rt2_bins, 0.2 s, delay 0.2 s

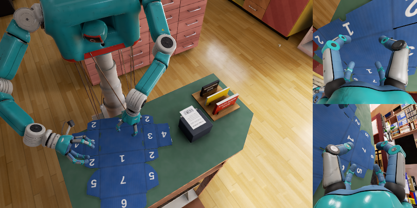R 584 -229 115, 52 75 -40, 85 -49 19, 70, tips 0 -42 123, 42 0 123, 0 41 123, -41 0 123. L 501 -33 50, -9 -23 -97, -14 97 -22, 84, tips 0 49 123, 48 0 123, 0 -49 123, -49 0 123. Base. Camera 1003 -132 918, -53 26 -81, 43 90 1

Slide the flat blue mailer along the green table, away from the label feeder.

0 128 128 128 128 128 128 114 128 128 128 128 128 128 128 128 128 128 128 128 141 134 127 122 134 155 85 128 128 128 128 128 128 128 128 128 128 128 128 128 128 128
